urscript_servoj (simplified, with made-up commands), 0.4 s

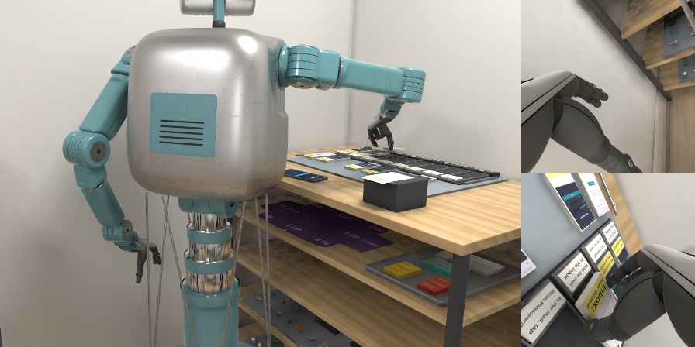R joints 80 61 -80 77 91 -46 -48, 607 -403 906, 24 -27 -93, 60 79 -8, 34, tips 15 13 124, 15 79 125, 7 45 63. L joints -41 10 -4 77 17 17 -7, 100 270 532, 14 0 -99, -99 0 -14, 96, tips 15 12 123, 21 -106 124, 4 -106 125. Torso joints 289. Base. Camera -1183 -568 1200, 92 32 -22, 33 -94 1
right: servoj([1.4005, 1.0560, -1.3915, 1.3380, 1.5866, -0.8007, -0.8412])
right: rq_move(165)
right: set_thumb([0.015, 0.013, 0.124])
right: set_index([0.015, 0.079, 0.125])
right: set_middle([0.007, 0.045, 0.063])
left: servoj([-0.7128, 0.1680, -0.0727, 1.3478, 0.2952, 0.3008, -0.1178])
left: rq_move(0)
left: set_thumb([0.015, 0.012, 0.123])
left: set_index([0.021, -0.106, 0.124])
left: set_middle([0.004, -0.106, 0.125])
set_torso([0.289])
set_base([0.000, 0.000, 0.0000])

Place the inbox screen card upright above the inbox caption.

right: servoj([1.3802, 0.9430, -1.3817, 1.1948, 1.5915, -0.7829, -0.8925])
right: rq_move(205)
right: set_thumb([0.016, 0.023, 0.123])
right: set_index([0.016, 0.067, 0.124])
set_base([0.000, 0.000, -0.0002])
